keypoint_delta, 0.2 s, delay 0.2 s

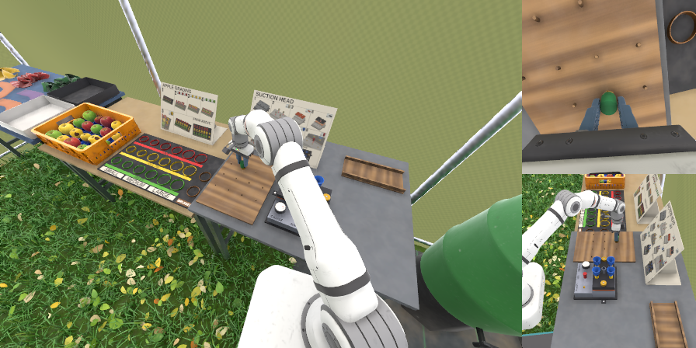R -90 688 652, 0 100 0, -83 0 56, 28. Base. Camera 737, 0 76 64, 100 0 0

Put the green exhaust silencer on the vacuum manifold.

R500495499477501516524501485 B500500500
